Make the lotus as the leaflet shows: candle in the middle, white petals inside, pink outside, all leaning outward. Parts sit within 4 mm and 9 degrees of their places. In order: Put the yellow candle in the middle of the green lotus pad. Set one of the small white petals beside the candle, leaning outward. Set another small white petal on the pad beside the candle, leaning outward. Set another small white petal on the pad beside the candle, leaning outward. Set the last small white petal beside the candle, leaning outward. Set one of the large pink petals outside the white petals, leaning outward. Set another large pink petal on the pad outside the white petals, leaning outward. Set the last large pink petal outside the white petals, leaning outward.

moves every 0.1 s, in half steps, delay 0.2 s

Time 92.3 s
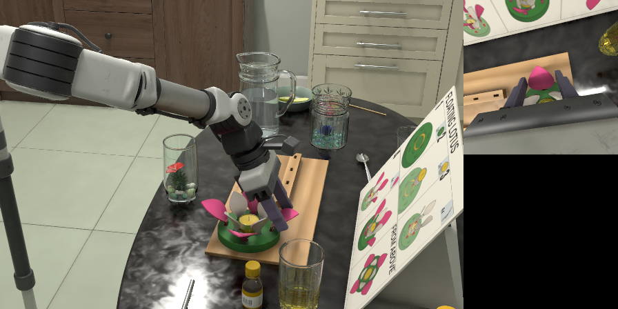C529 R525676500545589490479500402057e437580455

R457388508
R439360510e434432470
R425358510e420466455
R423386510e426488458
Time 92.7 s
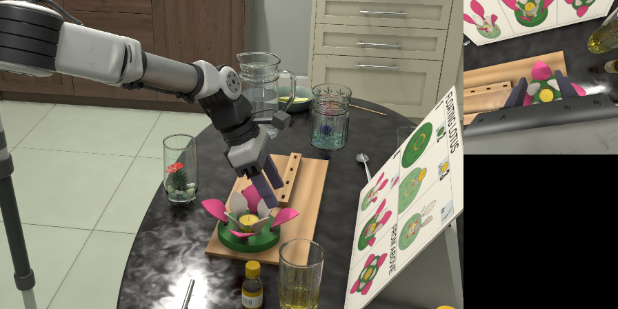C529 R519660501545589490479500402057e433571453

R438432506e448498471
R456472505e467512478
R476498503e487520487
R490506501e496514494
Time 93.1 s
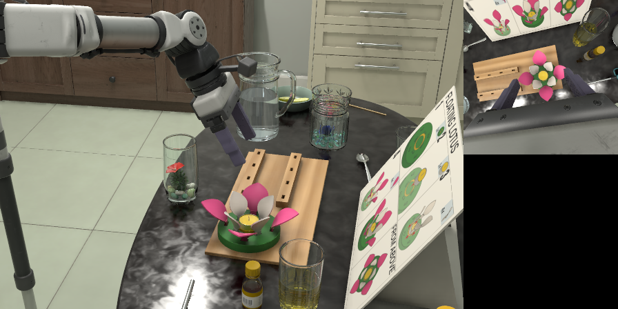C529 R505640503545589490479500402090e419566446

hold
hold
hold
hold
